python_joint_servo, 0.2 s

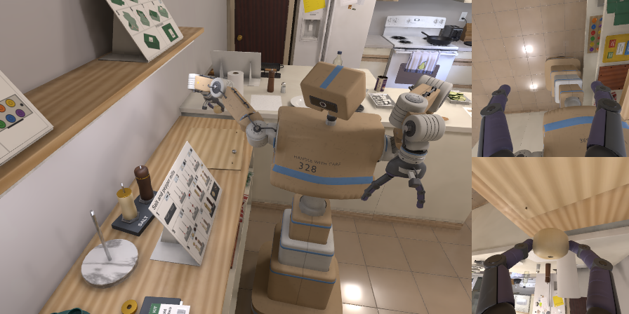R joints 56 142 -129 44 -73 28 99, -453 -587 187, -55 20 -81, -34 -94 0, 50, tips 0 -33 146, 0 34 146. L joints 163 -4 -147 79 -50 81 -107, 376 157 343, 0 0 -100, 0 -100 0, 126, tips 0 75 146, 0 -74 147. Torso joints 462. Base. Camera 1065 -162 902, -81 -17 -56, -21 98 1
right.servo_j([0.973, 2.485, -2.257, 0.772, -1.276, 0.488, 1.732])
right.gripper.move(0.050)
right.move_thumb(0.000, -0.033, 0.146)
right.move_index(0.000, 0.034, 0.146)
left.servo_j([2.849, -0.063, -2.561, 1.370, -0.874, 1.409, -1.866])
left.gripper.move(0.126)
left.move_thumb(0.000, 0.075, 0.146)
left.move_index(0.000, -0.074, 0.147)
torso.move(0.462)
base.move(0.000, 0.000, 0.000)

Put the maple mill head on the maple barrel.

right.servo_j([0.813, 2.453, -2.201, 0.791, -1.300, 0.604, 1.710])
right.gripper.move(0.035)
right.move_thumb(0.000, -0.015, 0.142)
right.move_index(0.000, 0.008, 0.139)
left.servo_j([2.848, -0.062, -2.560, 1.371, -0.874, 1.407, -1.866])
